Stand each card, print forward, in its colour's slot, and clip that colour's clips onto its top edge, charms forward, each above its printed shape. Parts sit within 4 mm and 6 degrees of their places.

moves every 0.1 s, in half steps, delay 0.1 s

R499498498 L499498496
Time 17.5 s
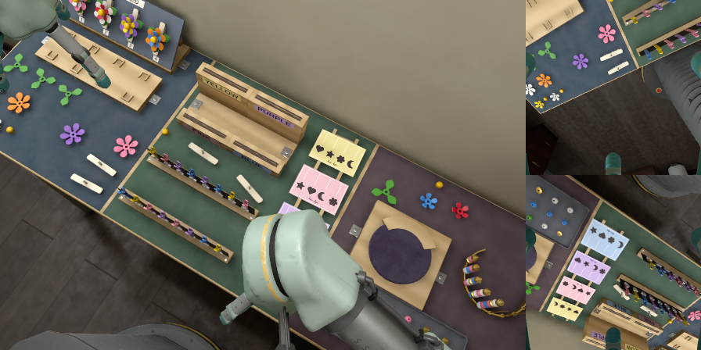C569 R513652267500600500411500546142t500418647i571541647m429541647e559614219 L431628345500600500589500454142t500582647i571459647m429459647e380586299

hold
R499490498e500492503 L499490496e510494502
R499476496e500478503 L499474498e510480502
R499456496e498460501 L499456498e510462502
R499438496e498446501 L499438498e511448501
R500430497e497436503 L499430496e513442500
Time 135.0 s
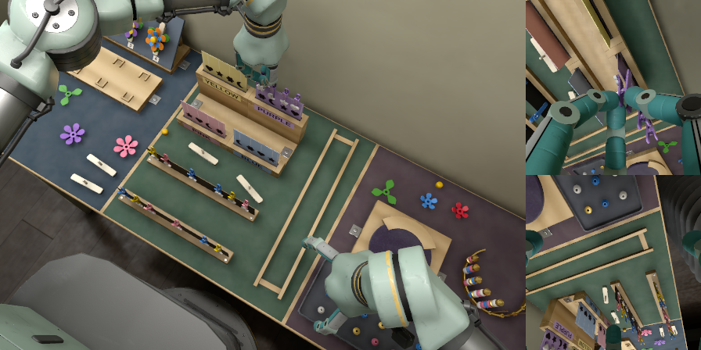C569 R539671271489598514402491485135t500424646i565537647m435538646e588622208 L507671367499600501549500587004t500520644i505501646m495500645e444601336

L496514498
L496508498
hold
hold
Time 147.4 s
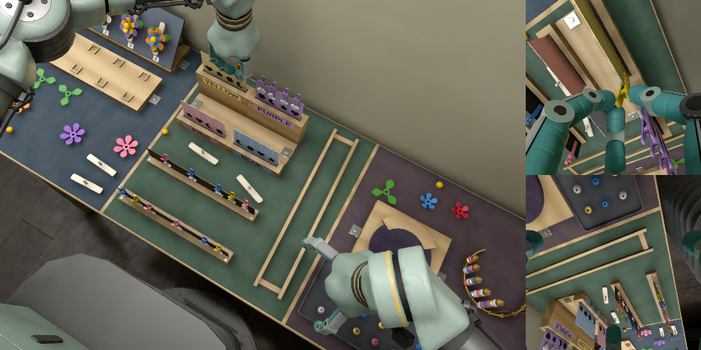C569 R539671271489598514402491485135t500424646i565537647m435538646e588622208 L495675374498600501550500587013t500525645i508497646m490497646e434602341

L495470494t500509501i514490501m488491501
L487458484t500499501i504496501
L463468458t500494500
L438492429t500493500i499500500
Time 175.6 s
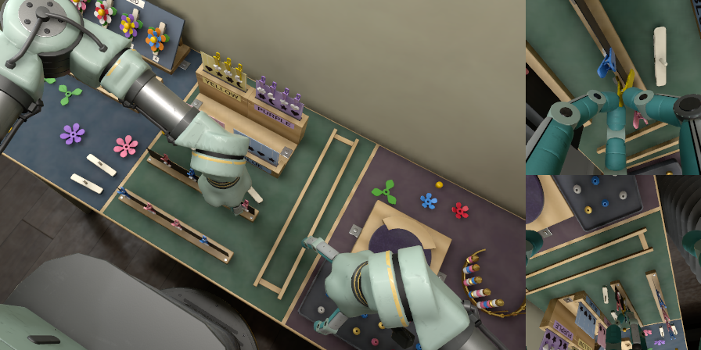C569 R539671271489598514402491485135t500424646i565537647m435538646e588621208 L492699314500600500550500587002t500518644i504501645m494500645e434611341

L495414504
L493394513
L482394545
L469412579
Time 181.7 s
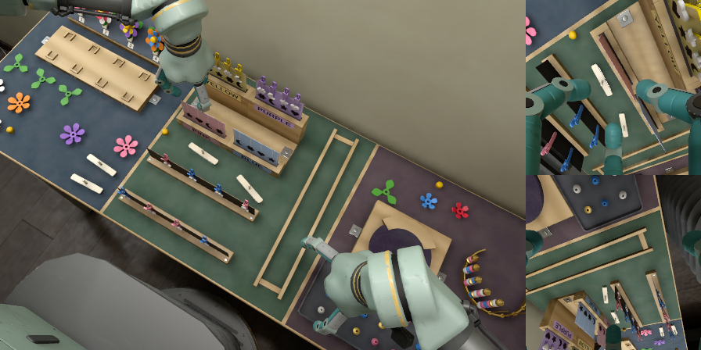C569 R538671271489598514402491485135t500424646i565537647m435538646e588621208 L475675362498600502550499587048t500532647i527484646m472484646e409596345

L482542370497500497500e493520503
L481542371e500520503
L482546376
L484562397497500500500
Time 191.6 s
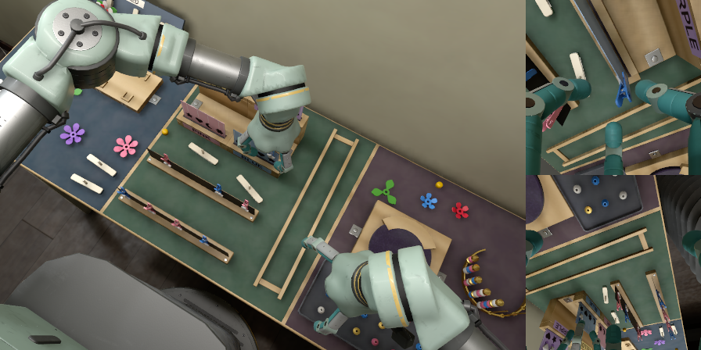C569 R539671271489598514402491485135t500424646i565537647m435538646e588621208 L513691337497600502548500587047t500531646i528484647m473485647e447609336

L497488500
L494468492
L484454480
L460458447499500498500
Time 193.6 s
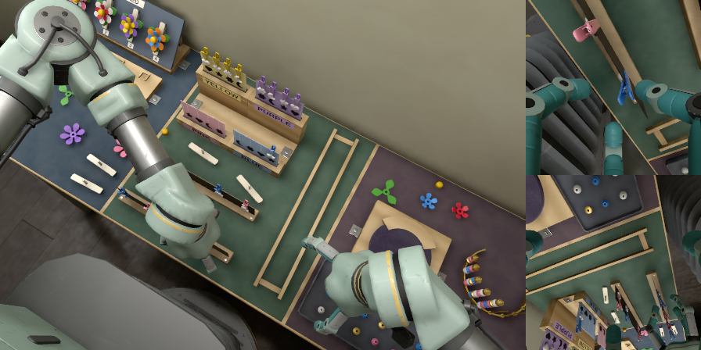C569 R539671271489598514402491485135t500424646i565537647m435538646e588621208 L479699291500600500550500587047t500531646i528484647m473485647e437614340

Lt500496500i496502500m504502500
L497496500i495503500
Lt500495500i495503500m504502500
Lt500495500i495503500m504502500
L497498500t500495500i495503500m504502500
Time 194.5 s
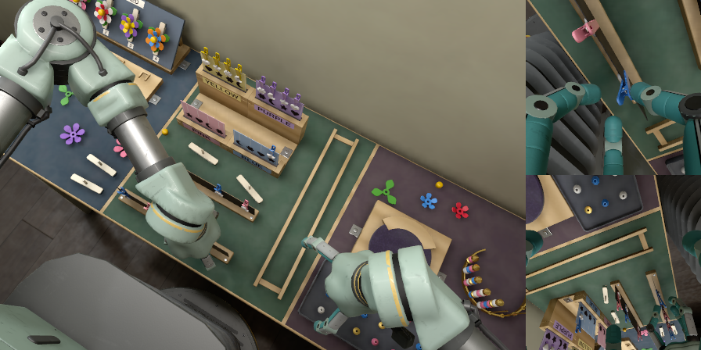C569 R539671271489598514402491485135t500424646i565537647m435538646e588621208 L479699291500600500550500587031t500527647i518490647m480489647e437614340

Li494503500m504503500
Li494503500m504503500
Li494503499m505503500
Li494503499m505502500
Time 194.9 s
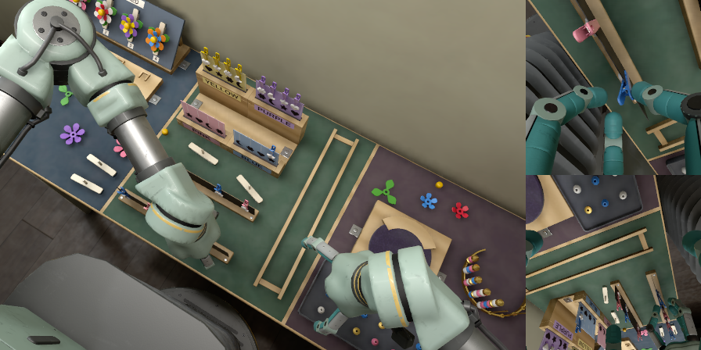C569 R539671271489598514402491485135t500424646i565537647m435538646e588621208 L479699291500600500550500587023t500528647i512493647m485491647e437614340

Li495503500m505502500
Li496503500m505503500
Li496502500m505503500
Lm505503500
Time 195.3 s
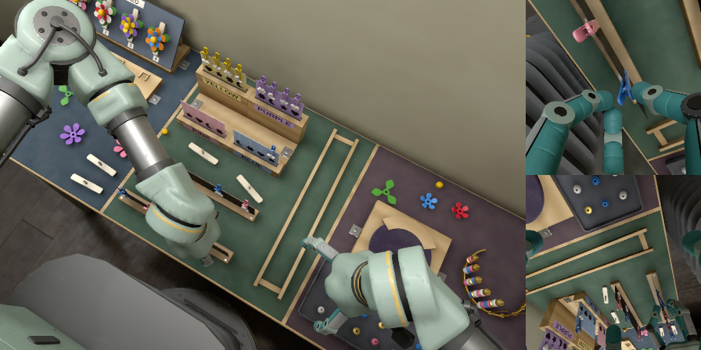C569 R539671271489598514402491485135t500424646i565537647m435538646e588621208 L479699291500600500550500587015t500527647i506496647m490494647e437614340

Lm505503499
Lt500492498i490505494m510505494
Lt500496500i498501499m504502499
Lt500498500i496501498m504502498
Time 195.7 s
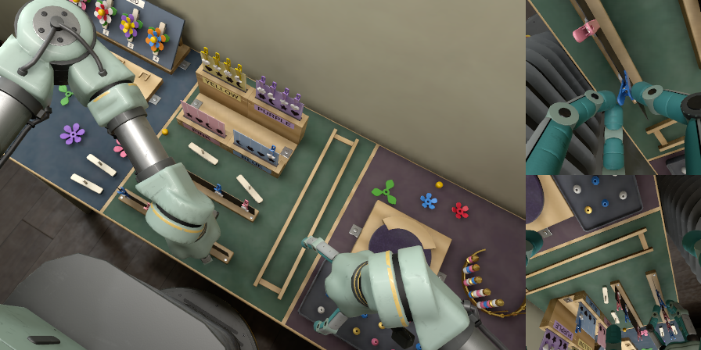C569 R539671271489598514402491485135t500424646i565537647m435538646e588621208 L479699291500600500550500587012t500527647i506498648m493496648e437614340

Lt500489495i483508489m517508489
Lt500478489i472515476m529515476
Lt500474485i467517468m533517469
Lt500475487i467516470m532516471
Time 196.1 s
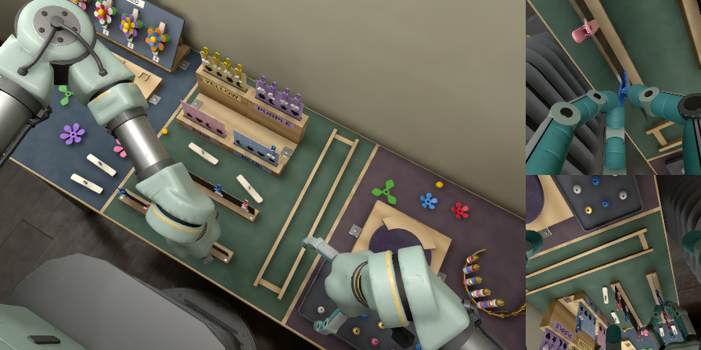C569 R539671271489598514402491485135t500424646i565537647m435538646e588621208 L479699291500600500550500587006t500523646i505500646m494499646e437614340

hold
hold
hold
hold
L497480500
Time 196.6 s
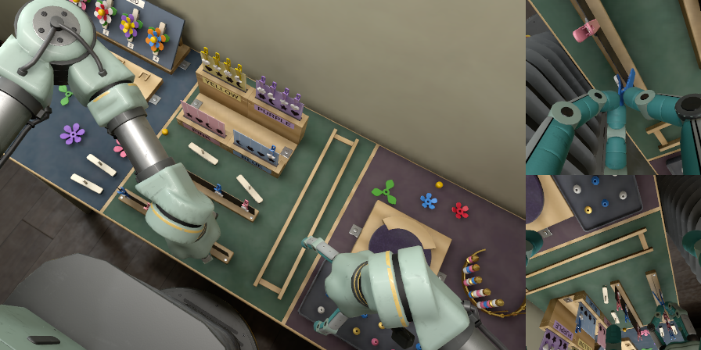C569 R539671271489598514402491485135t500424646i565537647m435538646e588621208 L479699291500600500550500587003t500519644i504502646m495501645e437614340

L497458500
L498426501
L502406506e487428500
L515408531500498500500e477424503
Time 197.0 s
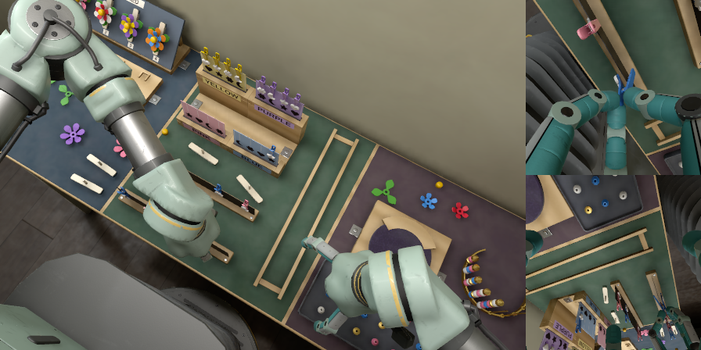C569 R539671271489598514402491485135t500424646i565537647m435538646e588621208 L479694291500600500550500587003t500519644i504502646m495501645e436610341

L533426560
L550450591
L560472606
L564484613500498500500
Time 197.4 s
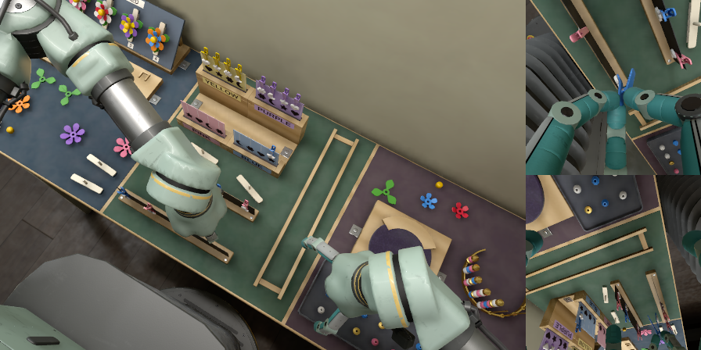C569 R539671271489598514402491485135t500424646i565537647m435538646e588621208 L483681299500600500549500587003t500519644i504502646m495501645e432599341

L565488615
L564490613503498500500
L562490612
L560494606
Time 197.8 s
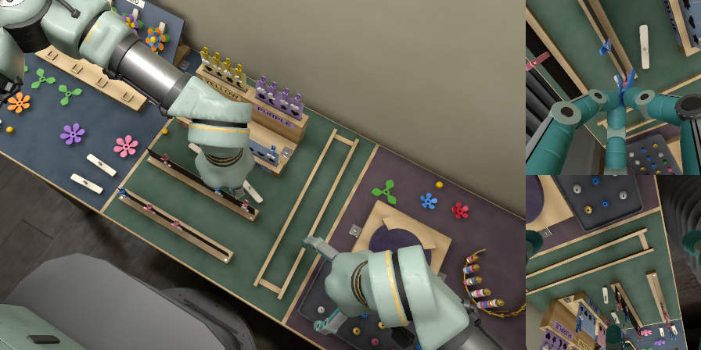C569 R539671271489598514402491485135t500424646i565537647m435538646e588621208 L494679318500600500548500588003t500519644i504502646m495501645e432597341

L555498600
L545502584
L536502566
L520500540
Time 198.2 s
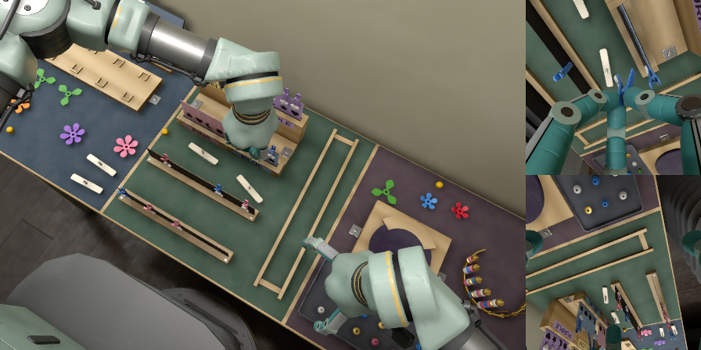C569 R539671271489598514402491485135t500424646i565537647m435538646e588621208 L504679335499600501548500588003t500519644i504502646m495501645e437599339

hold
hold
hold
hold
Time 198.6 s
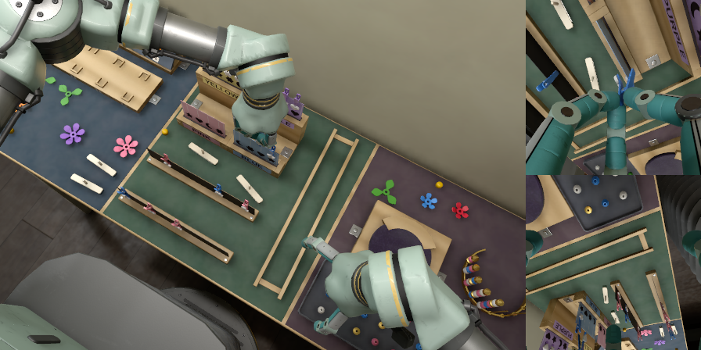C569 R539671271489598514402491485135t500424646i565537647m435538646e588621208 L507679340499600501548500588003t500519644i504502646m495501645e439600339

hold
L497502497500498500500
L497508497
L497518497
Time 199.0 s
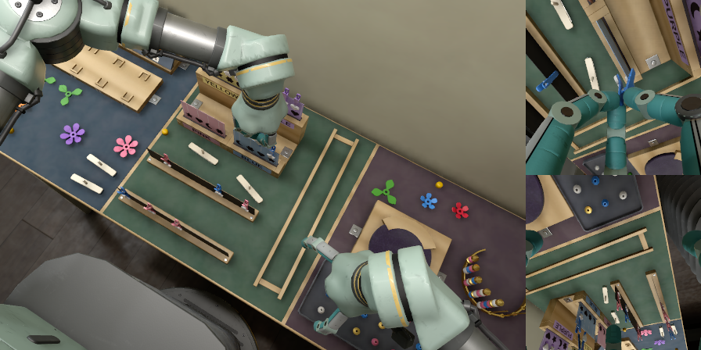C569 R539671271489598514402491485135t500424646i565537647m435538646e588621208 L507679340499600501548499588003t500519644i504502646m495501645e439600339

L497528500
L498536501
L498540501
L498538501
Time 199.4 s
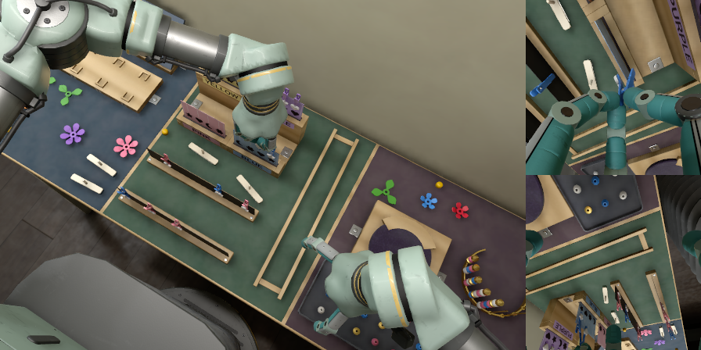C569 R539671271489598514402491485135t500424646i565537647m435538646e588621208 L507684340499600501547500588003t500519644i504502646m495501645e440602339

L498532501
L498522501
L497514500
L497506500
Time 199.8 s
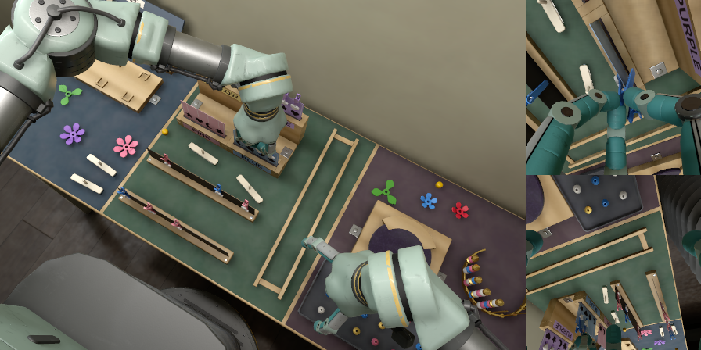C569 R539671271489598514402491485135t500424646i565537647m435538646e588621208 L507690340499600501547500588003t500519644i504502646m495501645e441607339

hold
hold
hold
Lt500485492i474512479m525512480
Lt500495498i490504495m509504495
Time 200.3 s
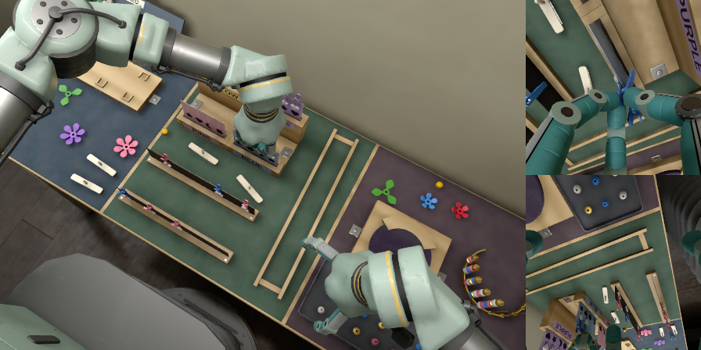C569 R539671271489598514402491485135t500424646i565537647m435538646e588621208 L507691340499600501547499588003t500519644i504502646m495501645e441607339

Lt500501500i501500500m499500500
Lt500501500i502499500m498499500
Lt500500499i502500499m498500499
Lt500501499i503500499m498499499
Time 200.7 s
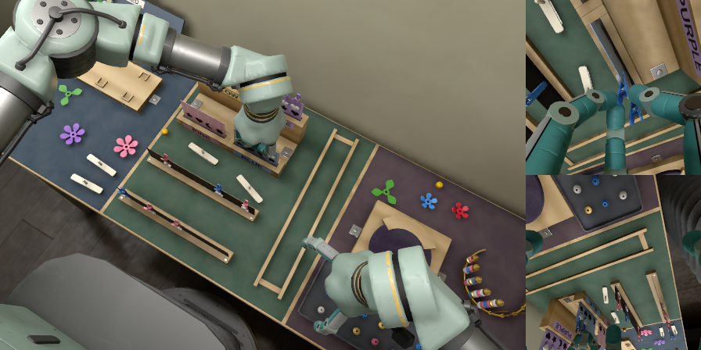C569 R539671271489598514402491485135t500424646i565537647m435538646e588621208 L507691340499600501547500588009t500524645i506499647m492499647e441607339

Lt500512500i518489499m484490500
Lt500519501i526484498m479486500
Lt500515502i521486500m483488501
Lt500505501i509493501
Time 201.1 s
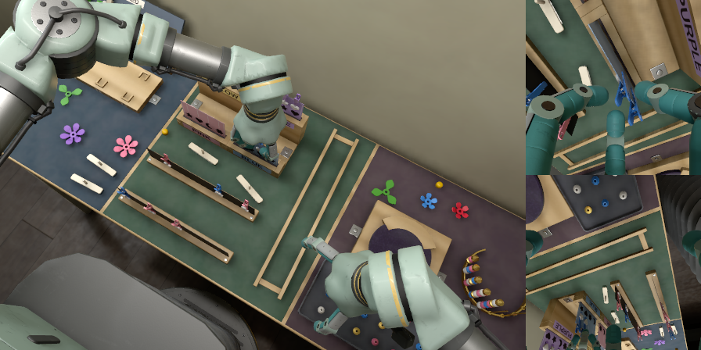C569 R539671271489598514402491485135t500424646i565537647m435538646e588621208 L507691340499600501547500588034t500534645i519491646m481492646e441607339

Lt500496500
Lt500493500i498500501
Lt500493500m500499500
Lt500494500
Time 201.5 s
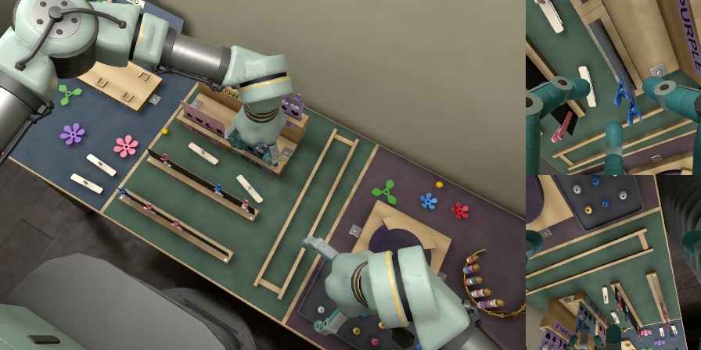C569 R539671271489598514402491485135t500424646i565537647m435538646e588621208 L507691340499600501547499588051t500537646i529484647m472485647e441607339

hold
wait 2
L497498497
L496498495
hold
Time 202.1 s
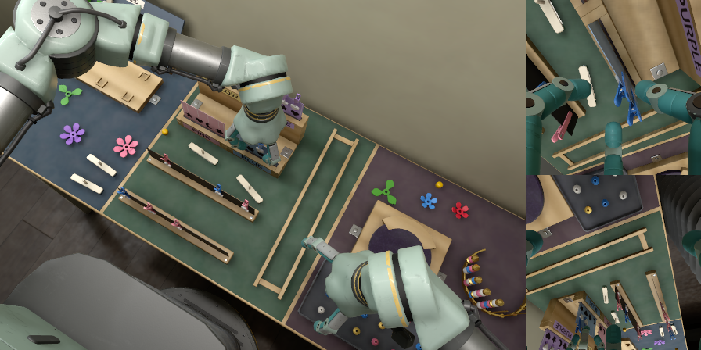C569 R539671271489598514402491485135t500424646i565537647m435538646e588621208 L507691340499600501547499588047t500531646i528484647m473484647e441607339

hold
L496494498
L496488498
L491470495
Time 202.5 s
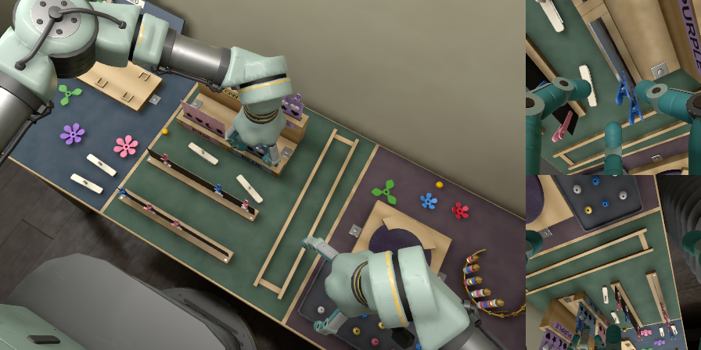C569 R539671271489598514402491485135t500424646i565537647m435538646e588621208 L507690340499600501547499588047t500531646i528484647m473484647e441607339

L482454484
L453462458
L425482430499502498500
L403506409
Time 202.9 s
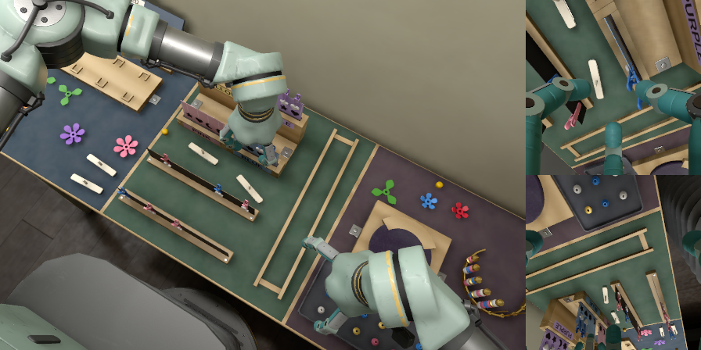C569 R539671271489598514402491485135t500424646i565537647m435538646e588621208 L505685338499600501547499588047t500531646i528484647m473484647e438603340

L398518403499504498500
L409540414
L430560433
L459568459
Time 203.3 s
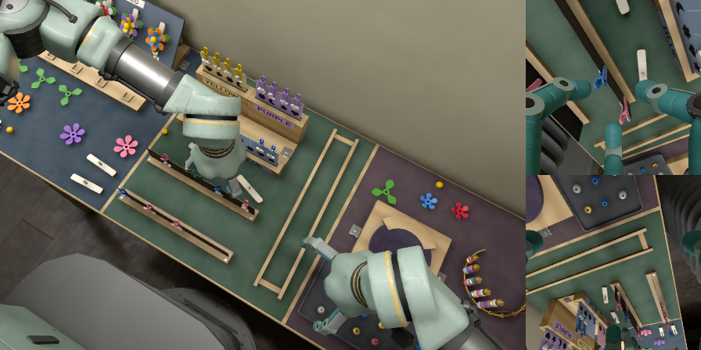C569 R538671271489598514402491485135t500424646i565537647m435538646e588621208 L488689321500600501549499587047t500531646i528484647m473484647e427603343

L478560479
L492540493
hold
hold
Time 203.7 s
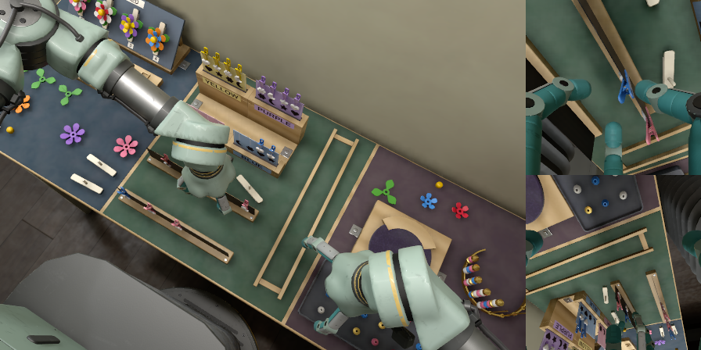C569 R539671271489598514402491485135t500424646i565537647m435538646e588621208 L485699318500600500549500587047t500531646i528484647m473484647e426610344

hold
hold
L497498500500502500500t500496500i495502500m504502500
hold
Lt500496500i495503500m504502500
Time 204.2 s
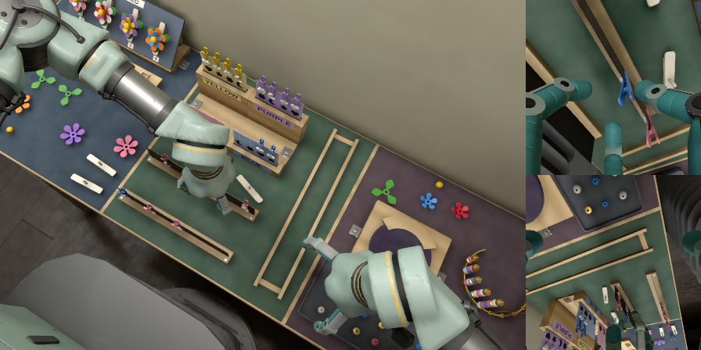C569 R539671271489598514402491485135t500424646i565537647m435538646e588621208 L485699318500600500549500587043t500529646i526485647m474485647e426611344

Lt500496500i495503500m504503500
L499496498499500498500t500496500i495503500m504503500
Lt500496500i495503500m504502500
Lt500501500i495503500m505502500
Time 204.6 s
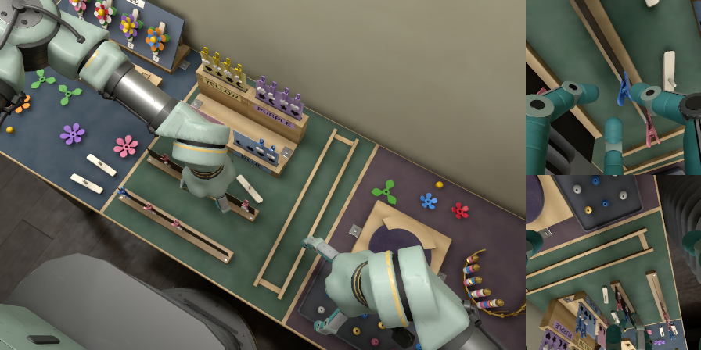C569 R539671271489598514402491485135t500424646i565537647m435538646e588621208 L485699318500600500550500587032t500526647i520488647m479488647e426611344

L496498498i495503500m505502500
Li495503500m505503500
Li495503500m505503500
Li495503500m505503500
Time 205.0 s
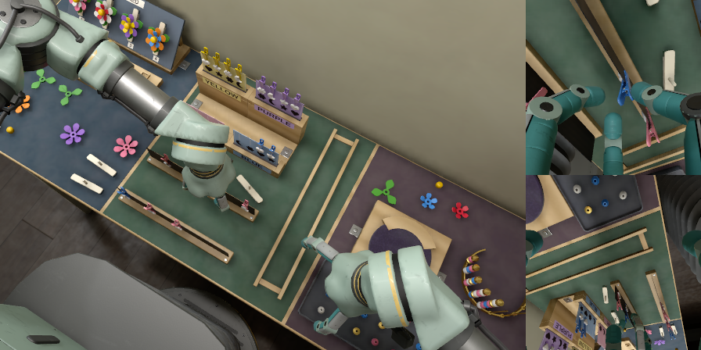C569 R539671271489598514402491485135t500424646i565537647m435538646e588621208 L485699318500600500550500587025t500527647i514492647m484491647e426611344

Li495503500m505503500
Li495503500m505503500
Li495503500m505503500
Li495503499m505503499
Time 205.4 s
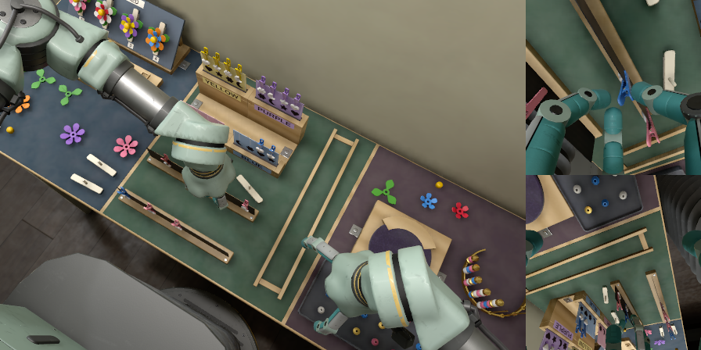C569 R539671271489598514402491485135t500424646i565537647m435538646e588621208 L485699318500600500550500587017t500527647i509495647m490494647e426611344

Li495503499m505503499
Lt500499500i498501499m502501499
Lt500492498i490505494m509505495
Lt500482493i479511484m520511485
Lt500474487i470516473m530516474
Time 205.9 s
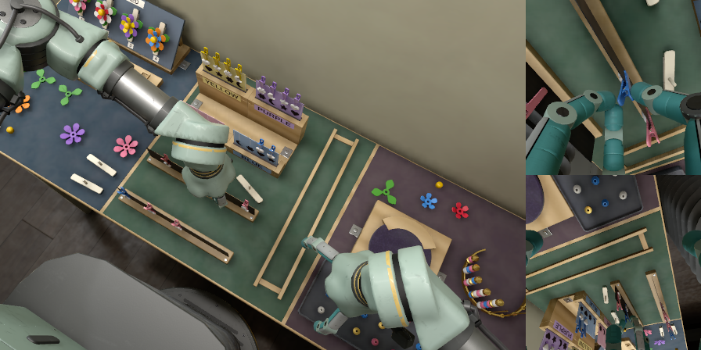C569 R539671271489598514402491485135t500424646i565537647m435538646e588621208 L485699318500600500550500587010t500526646i506498647m493497646e426611344

Lt500474486i469516471m531515472
Li469516472m531515473
hold
Lt500478488
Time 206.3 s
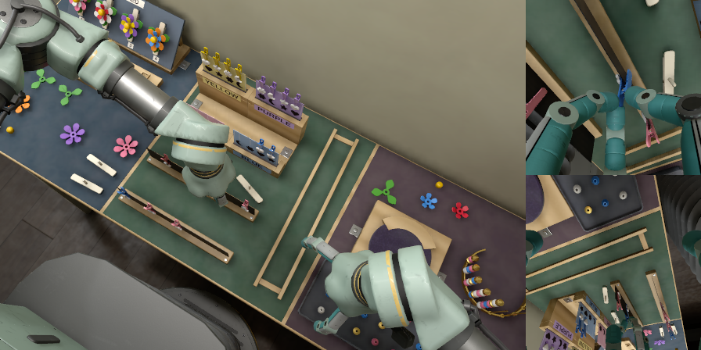C569 R539671271489598514402491485135t500424646i565537647m435538646e588621208 L485699318500600500550500587004t500520644i504500645m494500645e426611344

hold
hold
L497480497
L497462497
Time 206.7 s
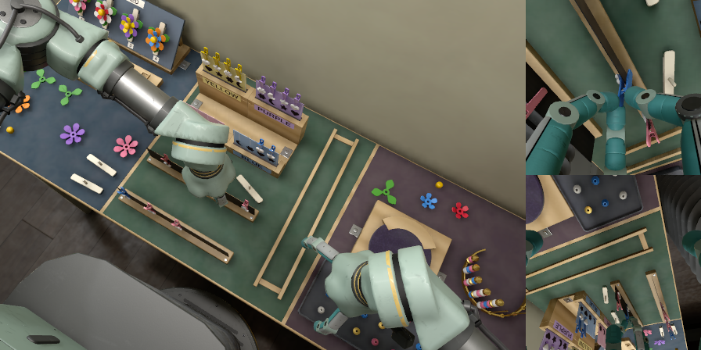C569 R539671271489598514402491485135t500424646i565537647m435538646e588621208 L485699318500600500550500587004t500520644i504500645m494500645e426611344

L497432500e494450499
L500414503
L513406523
L530416543
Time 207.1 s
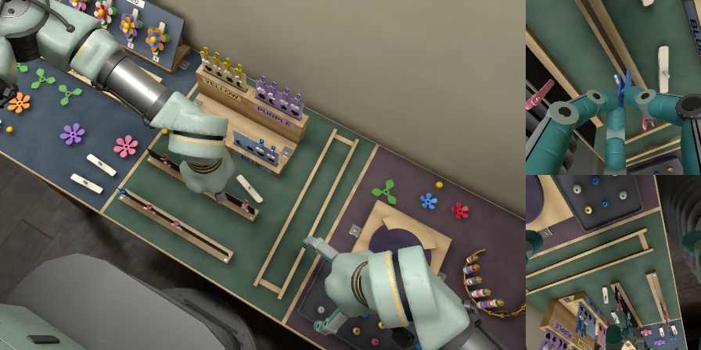C569 R539671271489598514402491485135t500424646i565537647m435538646e588621208 L485691318501600500550500587004t500520644i504500645m494500645e425605344

L547438570501498502500
L558460584
L559480591501498502500
L556492588
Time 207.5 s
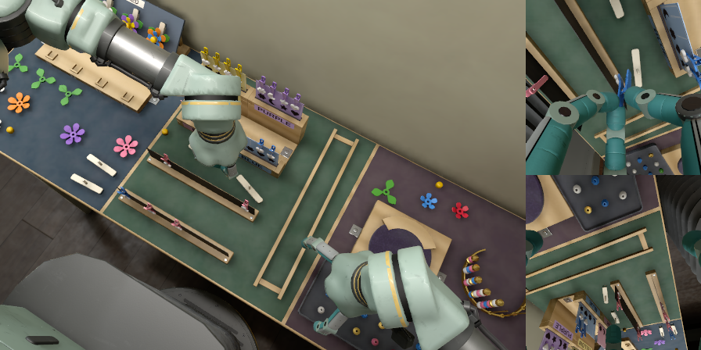C569 R539671271489598514402491485135t500424646i565537647m435538646e588621208 L491679327500600500549500587004t500520644i504500645m494500645e426597343

L543500576
L532502559
L516500536
hold
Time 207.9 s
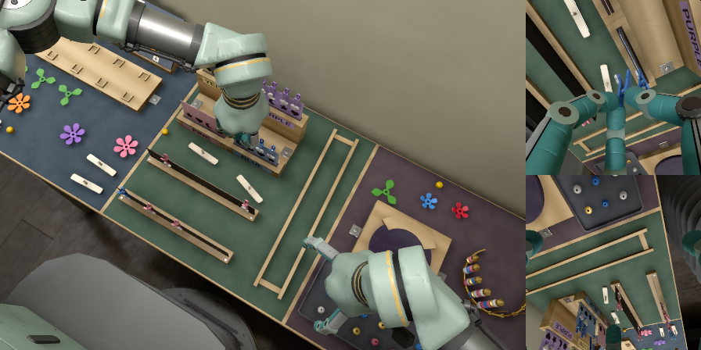C569 R539671271489598514402491485135t500424646i565537647m435538646e588621208 L499679340499600500549500587004t500520644i504500645m494500645e432598341

hold
L497498500
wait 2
L498502501
L500506503
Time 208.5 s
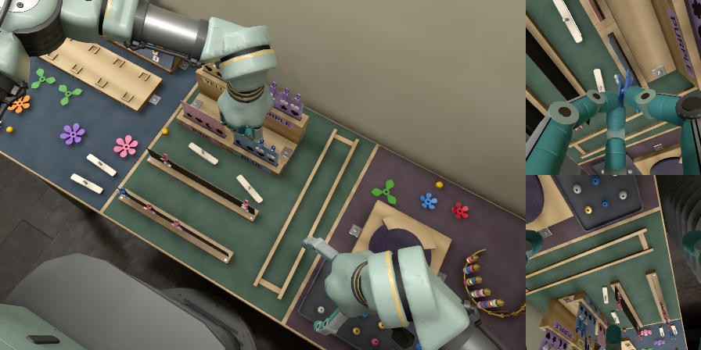C569 R539671271489598514402491485135t500424646i565537647m435538646e588621208 L501679343500600501549500587004t500520644i504500645m494500645e433599341

L500518503
L498528501
L497538500
L497540500
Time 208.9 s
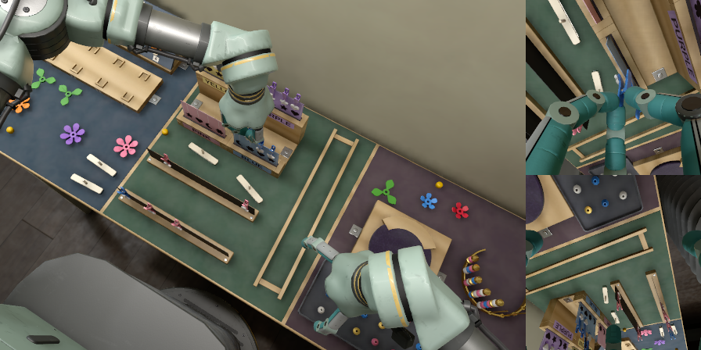C569 R539671271489598514402491485135t500424646i565537647m435538646e588621208 L501683343500600500549500587004t500520644i504500645m494500645e434601341

L497538500
L499532498
L497522500
L497514500
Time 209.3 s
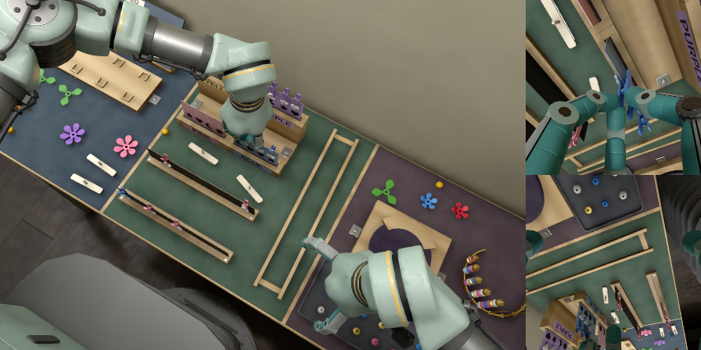C569 R539671271489598514402491485135t500424646i565537647m435538646e588621208 L501689344500600500549500587004t500520644i504500645m494500645e435605341

L497506500
hold
hold
hold
Lt500483492i476512481m524511482
